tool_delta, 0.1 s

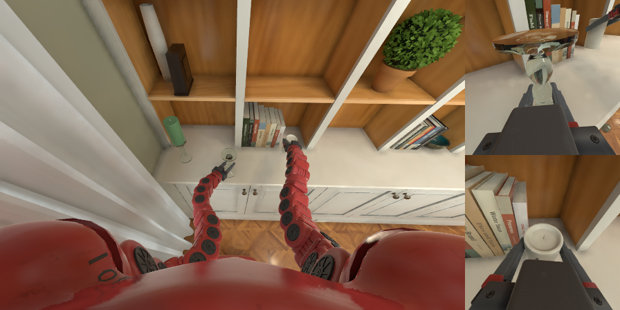R 354 717 638, 20 45 87, 98 0 -22, 65. L -13 779 519, 50 31 81, 85 0 -52, 32. Camera 864, 0 80 60, 100 0 0

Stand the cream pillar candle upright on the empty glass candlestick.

R503497484505500497495 L500500500500500500495
